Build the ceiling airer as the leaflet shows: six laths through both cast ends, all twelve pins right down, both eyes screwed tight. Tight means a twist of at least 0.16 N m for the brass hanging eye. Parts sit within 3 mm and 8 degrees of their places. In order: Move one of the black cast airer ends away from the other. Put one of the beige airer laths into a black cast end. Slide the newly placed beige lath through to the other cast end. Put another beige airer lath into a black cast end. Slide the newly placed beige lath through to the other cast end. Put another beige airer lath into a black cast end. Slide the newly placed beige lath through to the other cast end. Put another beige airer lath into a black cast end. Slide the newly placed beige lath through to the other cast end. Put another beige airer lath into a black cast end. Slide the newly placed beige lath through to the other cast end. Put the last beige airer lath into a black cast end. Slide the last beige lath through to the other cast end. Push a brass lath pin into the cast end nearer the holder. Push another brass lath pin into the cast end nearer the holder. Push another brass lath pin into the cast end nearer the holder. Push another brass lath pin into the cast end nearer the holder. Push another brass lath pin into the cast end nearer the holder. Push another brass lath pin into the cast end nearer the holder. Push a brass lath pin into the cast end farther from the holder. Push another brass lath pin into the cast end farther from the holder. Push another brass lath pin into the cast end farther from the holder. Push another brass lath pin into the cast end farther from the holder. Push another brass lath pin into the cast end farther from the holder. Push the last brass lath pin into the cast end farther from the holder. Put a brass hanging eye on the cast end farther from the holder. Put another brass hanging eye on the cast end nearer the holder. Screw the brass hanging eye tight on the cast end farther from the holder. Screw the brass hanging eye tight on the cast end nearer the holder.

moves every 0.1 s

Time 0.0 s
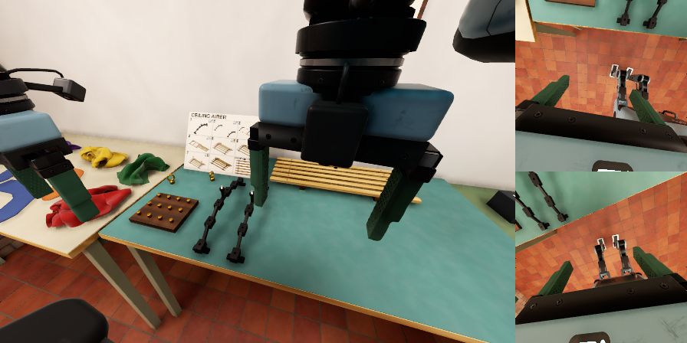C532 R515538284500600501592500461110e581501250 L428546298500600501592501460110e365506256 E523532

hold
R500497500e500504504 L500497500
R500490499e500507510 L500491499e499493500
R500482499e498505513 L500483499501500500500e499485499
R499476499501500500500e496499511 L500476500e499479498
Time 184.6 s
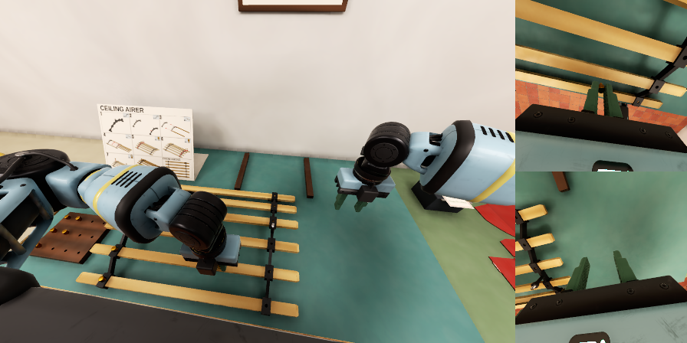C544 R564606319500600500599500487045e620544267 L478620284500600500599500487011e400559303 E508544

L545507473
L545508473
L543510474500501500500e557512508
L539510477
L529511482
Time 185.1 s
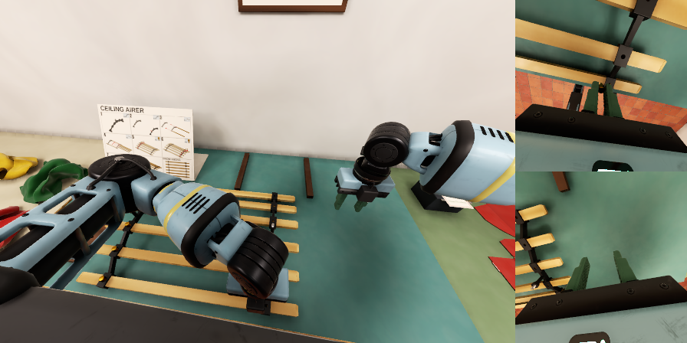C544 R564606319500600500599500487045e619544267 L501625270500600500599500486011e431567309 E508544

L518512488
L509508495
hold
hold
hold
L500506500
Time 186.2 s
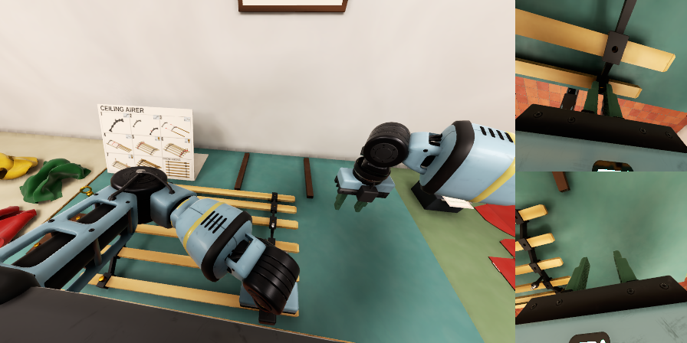C544 R564606319500600500599500487045e620544267 L505634268500600500599500486011e437573307 E508544

hold
L500500500500500500513
L500499500
hold
hold
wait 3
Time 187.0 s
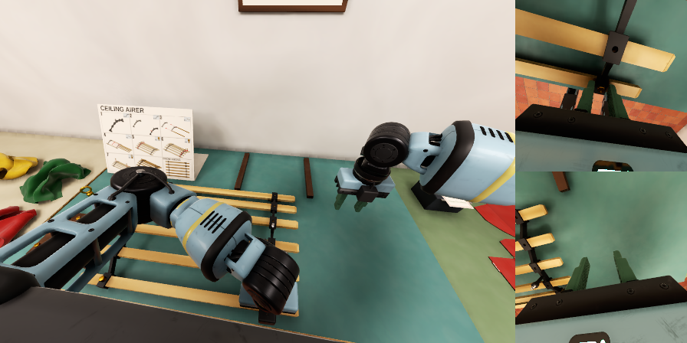C544 R564606319500600500599500487045e620544267 L505634268500600500599500486024e437573307 E508544

L496491502
L490482506
L476483515e471483504
L463489522e453482501
L455491527e442483496
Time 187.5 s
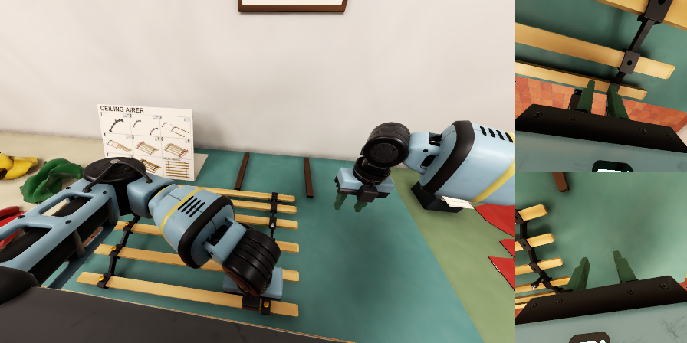C544 R564606319500600500599500487045e619544267 L495628274500600500599500486024e425567308 E508544

L453492528e440483491
L453494528
L453495528
L453496528
L452497526500499500500
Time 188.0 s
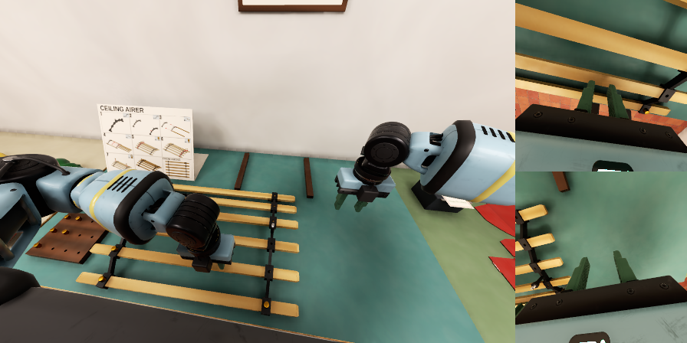C544 R564606319500600500599500487045e620544267 L469624290500600500599500486024e393559299 E508544

L450497524e450485466
L448496520e454485463
L448496517e458488460
L447497514500500500500e462491457
L447496512
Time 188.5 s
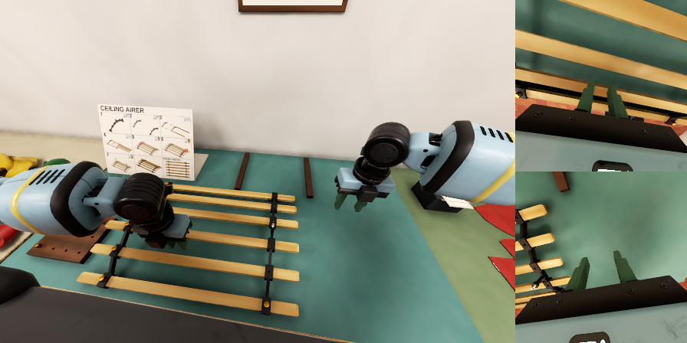C544 R564606319500600500599500487045e620544267 L441622301500600500599500487024e368552278 E508544

L446497510
L446496510501500500500
L445497509
L445498508
L445499509
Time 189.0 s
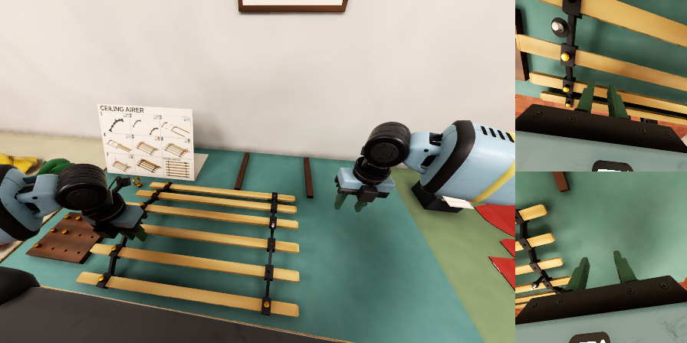C544 R564606319500600500599500487045e620544267 L412621306501600500599499487024e355549255 E508544

L446499509
L446500509
L445501508501500500500
L445503509
L445505509
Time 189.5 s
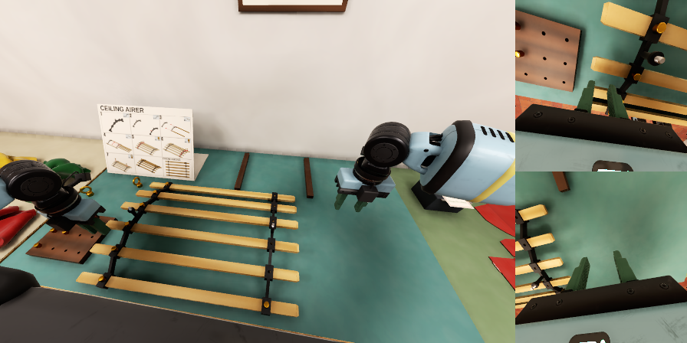C544 R564606319500600500599500487045e620544267 L382621311501600500599499487024e352548241 E508544

L445507509
L446509509
L447511508
L449512508501500501500
L453512508
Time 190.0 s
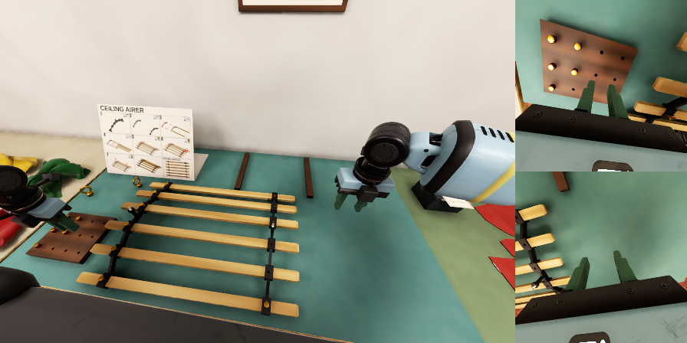C544 R564606319500600500599500487045e620544267 L353626316501600500599499486024e352548242 E508544

L465513506
L477512504
L489508502
hold
hold
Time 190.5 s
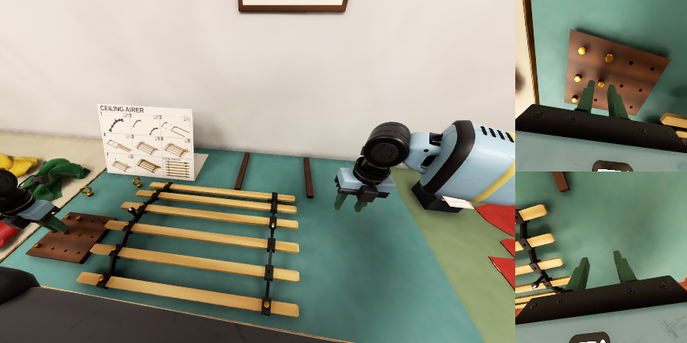C544 R564606319500600500599500487045e620544267 L342631318501600500599499486024e353549246 E508544

hold
L500505500
L500511500
L501513500
L501511500
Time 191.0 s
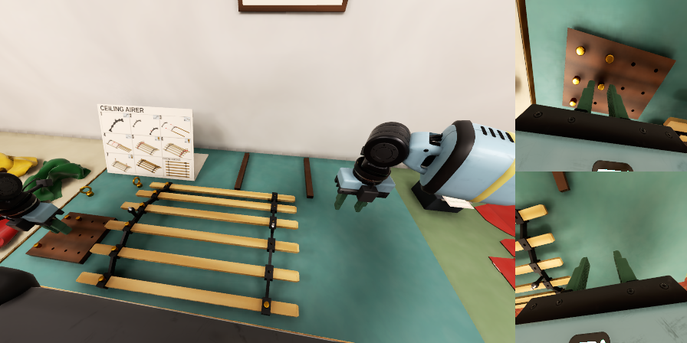C544 R564606319500600500599500487045e620544267 L342635318500600500599500486024e353550247 E508544

L500507500
hold
hold
hold
L500500500500500500476
hold
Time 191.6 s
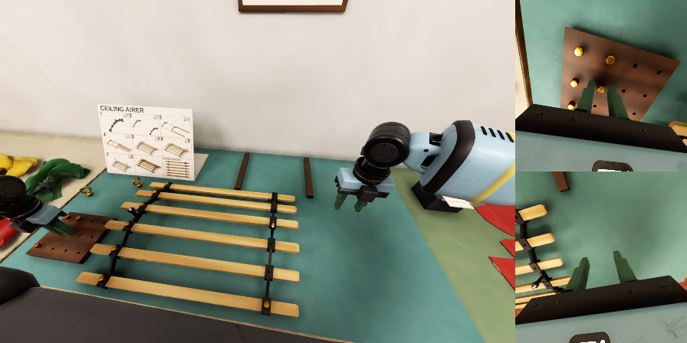C544 R564606319500600500599500487045e620544267 L342637318500600500599500486017e353550247 E508544

hold
hold
hold
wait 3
L500489500
L503479500
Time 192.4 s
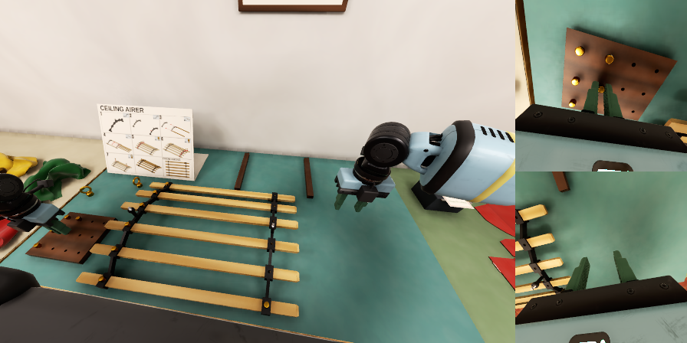C544 R564606318500600500599500487045e620544267 L342634318500600500599500486011e353550247 E508544

L517477497
L532479494
L543479492
L549479491
L552481491
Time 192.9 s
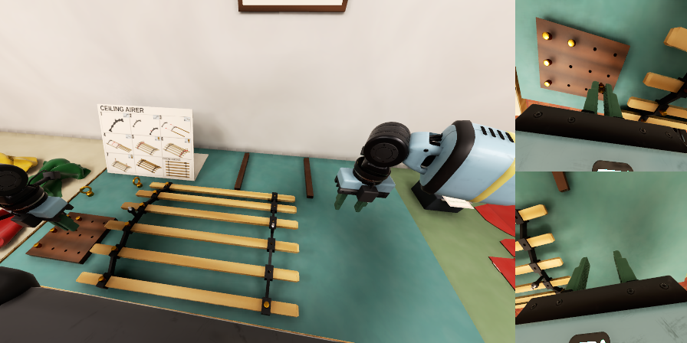C544 R564606319500600500599500487045e620544267 L362622314500600501599500487011e352546240 E508544

L552483491
L553486491499500499500
L554490491
L556494490
L555497490499501500500
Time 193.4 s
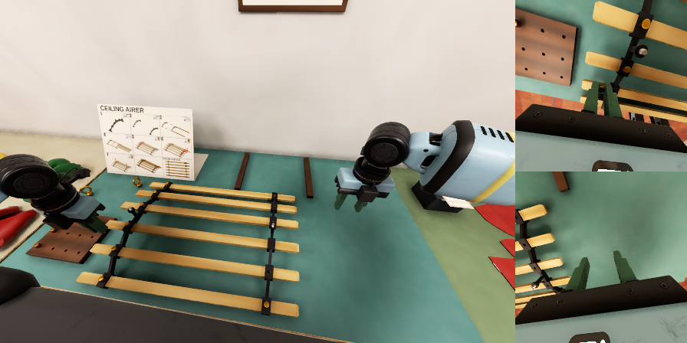C544 R564606319500600500599500487045e620544267 L391616308500600501599500487011e352546242 E508544

L555499491
L556500491
L555502491
L554502491e512506537
L555501490499500500500e516506542
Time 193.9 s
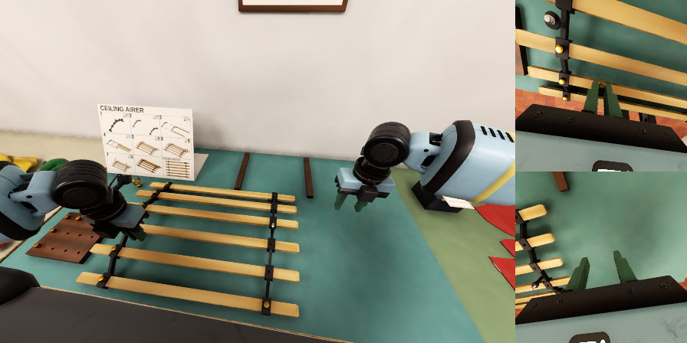C544 R564606318500600500599500487045e620544267 L421616303500600501599500486011e357551258 E508544

L554500491
L556502489
L555502490
L555502490
L555502489e542510545
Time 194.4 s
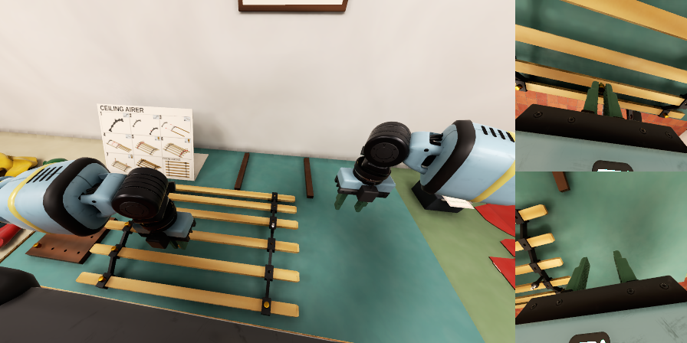C544 R564606318500600500599500487045e620544267 L451617297500600500599500486011e372557283 E508544

L554502489e547508543
L555501489
L554502489499500500500
L554501489
L554501488
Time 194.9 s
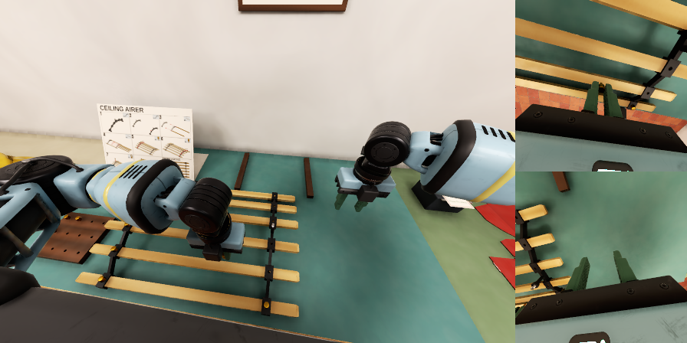C544 R564606318500600500599500487045e620544267 L481618291500600500599500486011e401562303 E508544

L554501489
L553501489e557504513
L549502489e553502509
L537505492
L524508495
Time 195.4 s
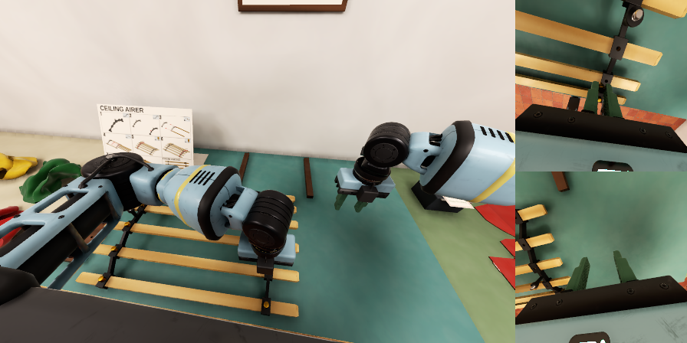C544 R564606318500600500599500487045e619544267 L505619285500600500599500486011e430565309 E508544

L512505498
hold
hold
hold
L500504500
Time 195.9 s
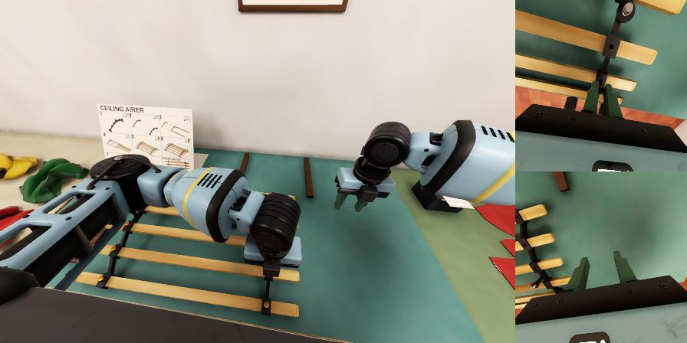C544 R564606318500600500599500487045e620544267 L507620285500600500599500486011e433567309 E508544

L500508500
L500511500
L499512500
L499512500
L500510500
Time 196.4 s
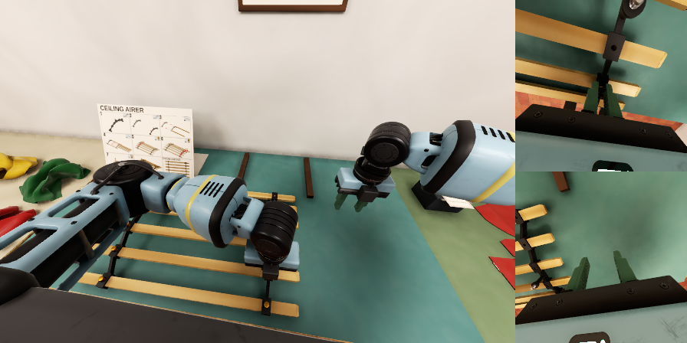C544 R564606318500600500599500487045e620544267 L507626285500600500599500486011e433570308 E508544

L500506500
hold
hold
L500501500500500500513
hold
hold
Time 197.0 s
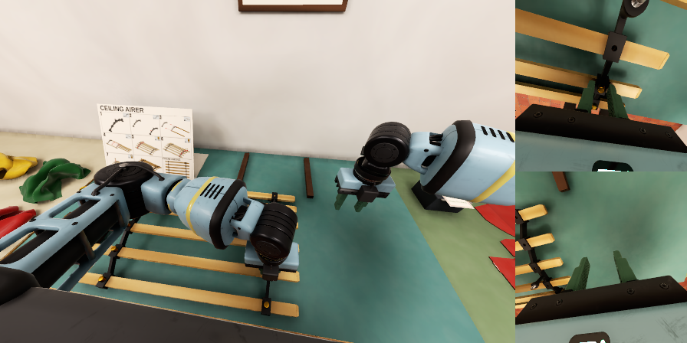C544 R564606318500600500599500487045e620544267 L507627285500600500599500486024e432570308 E508544

hold
hold
hold
L497490501
L490482503
L474484507
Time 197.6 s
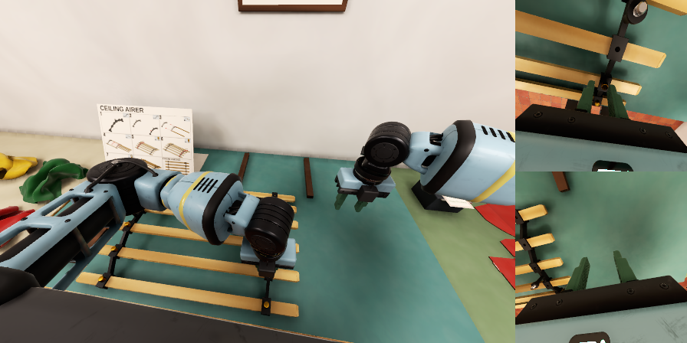C544 R564606318500600500599500487045e619544267 L504622286501600500599499486024e430568309 E508544

L458491511e455489497
L449496513e445489492
L447498514e442490486
L447498514e442491481
L448497514e444489477
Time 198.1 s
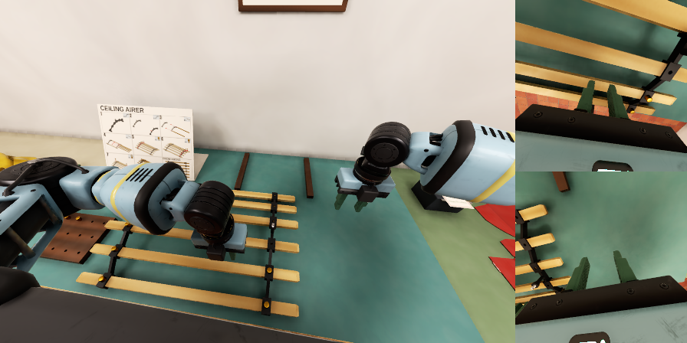C544 R564606318500600500599500487045e620544267 L476620293501600500599499486024e402563303 E508544

L448498514
L447498514
L447498513
L448498513
L448498514
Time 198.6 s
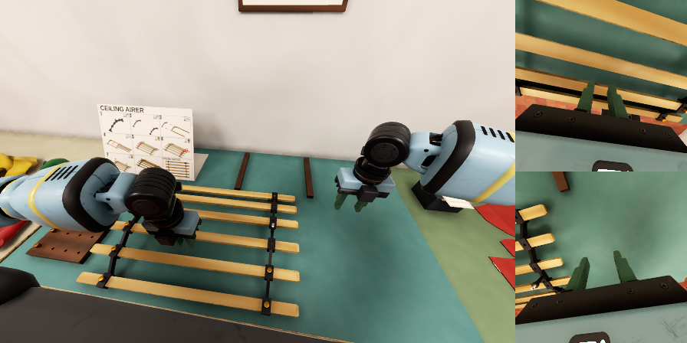C544 R564606319500600500599500487045e620544267 L448619301500600500599500486024e375558285 E508544

L447498515501500500500
L447498514
L447498514
L448497514
L448497514500499500500
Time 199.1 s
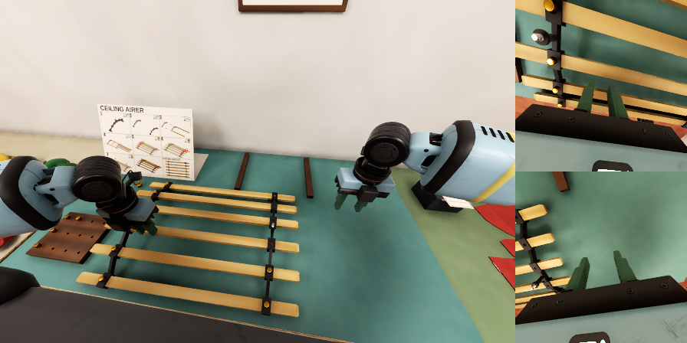C544 R564606319500600500599500487045e620544267 L419618309500600500599500486024e359552263 E508544

L448498514
L447499514
L447501514
L448502515501500500500
L448505515
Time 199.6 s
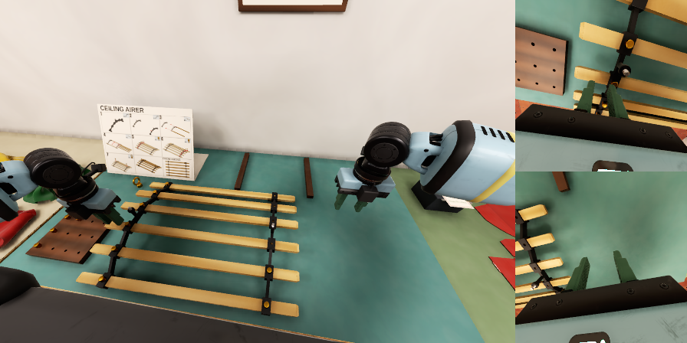C544 R564606319500600500599500487045e620544267 L390618317501600500599499487024e354549251 E508544

L448508514
L448510514
L448511514
L449512514501500501500
L449513514
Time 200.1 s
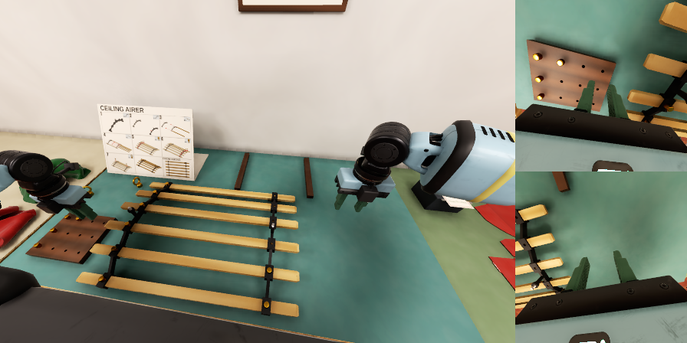C544 R564606319500600500599500487045e620544267 L362624325501600500599499487024e354549250 E508544

L452513513
L456512512e504503515
L466512509
L477511508
L490509503
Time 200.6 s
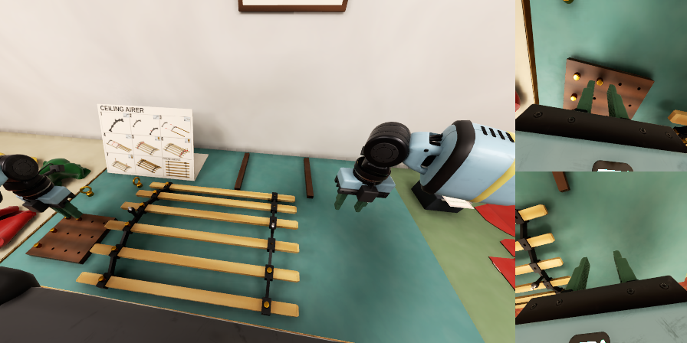C544 R564606319500600500599500487045e620544267 L344631330500600499599499486024e356552257 E508544

hold
hold
hold
L500505500
L500511499
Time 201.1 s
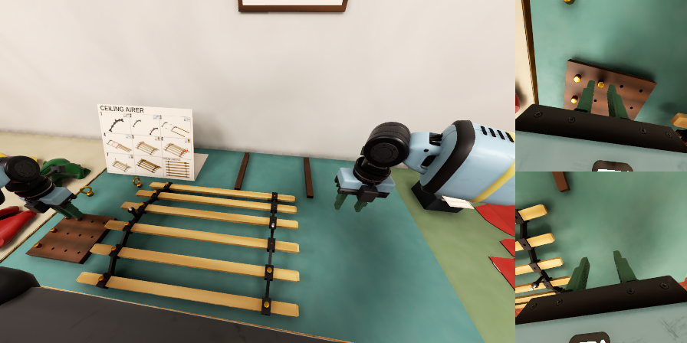C544 R564606319500600500599500487045e620544267 L344633330500600500599500486024e357552258 E508544

L500513499
L500511500
L500507500
hold
hold
hold
